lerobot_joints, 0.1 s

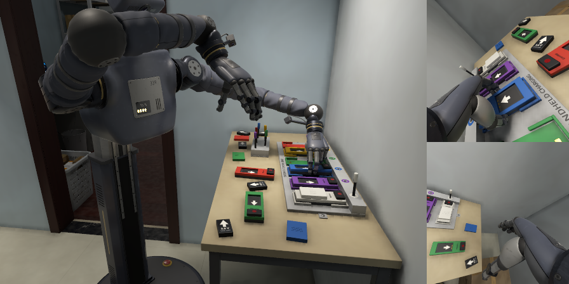R joints 114 15 -85 113 79 -96 97, 440 33 1159, 0 0 -100, 100 0 0, 96, tips 15 -12 123, 21 106 124, 4 106 125, -13 107 122, -28 104 102. L joints 24 69 -31 75 115 -64 -77, 495 454 860, 7 -9 -99, -51 86 -11, 52, tips 15 -13 124, 23 -80 125, 6 -80 125, -10 -42 56, -22 -42 51. Torso joints 707. Base. Camera 861 -589 1346, -59 73 -34, 78 63 -1
{"right_j1.pos": 113.7, "right_j2.pos": 15.1, "right_j3.pos": -85.0, "right_j4.pos": 112.9, "right_j5.pos": 78.7, "right_j6.pos": -96.2, "right_j7.pos": 96.6, "right_grip.pos": 100, "right_thumb_x.pos": 14.9, "right_thumb_y.pos": -12.0, "right_thumb_z.pos": 123.1, "right_index_x.pos": 21.1, "right_index_y.pos": 105.6, "right_index_z.pos": 124.2, "right_middle_x.pos": 3.9, "right_middle_y.pos": 106.3, "right_middle_z.pos": 125.3, "right_ring_x.pos": -12.5, "right_ring_y.pos": 106.7, "right_ring_z.pos": 121.6, "right_little_x.pos": -28.1, "right_little_y.pos": 104.3, "right_little_z.pos": 102.2, "left_j1.pos": 24.3, "left_j2.pos": 69.1, "left_j3.pos": -30.8, "left_j4.pos": 75.3, "left_j5.pos": 114.9, "left_j6.pos": -64.0, "left_j7.pos": -76.6, "left_grip.pos": 54, "left_thumb_x.pos": 14.7, "left_thumb_y.pos": -13.1, "left_thumb_z.pos": 124.5, "left_index_x.pos": 23.4, "left_index_y.pos": -79.9, "left_index_z.pos": 125.5, "left_middle_x.pos": 5.9, "left_middle_y.pos": -80.0, "left_middle_z.pos": 125.3, "left_ring_x.pos": -10.1, "left_ring_y.pos": -42.1, "left_ring_z.pos": 56.0, "left_little_x.pos": -21.9, "left_little_y.pos": -42.0, "left_little_z.pos": 50.8, "t1.pos": 706.7, "forward.pos": 0.0, "left.pos": 0.0, "turn_left.pos": 0.0}

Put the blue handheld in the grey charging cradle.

{"right_j1.pos": 113.7, "right_j2.pos": 15.2, "right_j3.pos": -85.0, "right_j4.pos": 113.0, "right_j5.pos": 78.7, "right_j6.pos": -96.2, "right_j7.pos": 96.6, "right_grip.pos": 100, "right_thumb_x.pos": 14.9, "right_thumb_y.pos": -12.0, "right_thumb_z.pos": 123.1, "right_index_x.pos": 21.1, "right_index_y.pos": 105.6, "right_index_z.pos": 124.3, "right_middle_x.pos": 3.9, "right_middle_y.pos": 106.3, "right_middle_z.pos": 125.3, "right_ring_x.pos": -12.6, "right_ring_y.pos": 106.7, "right_ring_z.pos": 121.6, "right_little_x.pos": -28.2, "right_little_y.pos": 104.3, "right_little_z.pos": 102.2, "left_j1.pos": 25.6, "left_j2.pos": 69.2, "left_j3.pos": -32.1, "left_j4.pos": 76.2, "left_j5.pos": 112.0, "left_j6.pos": -63.9, "left_j7.pos": -74.3, "left_grip.pos": 39, "left_thumb_x.pos": 17.3, "left_thumb_y.pos": -48.9, "left_thumb_z.pos": 115.2, "left_index_x.pos": 22.3, "left_index_y.pos": -61.7, "left_index_z.pos": 122.4, "left_middle_x.pos": 6.2, "left_middle_y.pos": -62.1, "left_middle_z.pos": 120.3, "left_ring_x.pos": -10.5, "left_ring_y.pos": -41.6, "left_ring_z.pos": 56.6, "left_little_x.pos": -21.4, "left_little_y.pos": -41.6, "left_little_z.pos": 51.1, "t1.pos": 706.7, "forward.pos": 0.0, "left.pos": 0.0, "turn_left.pos": 0.0}
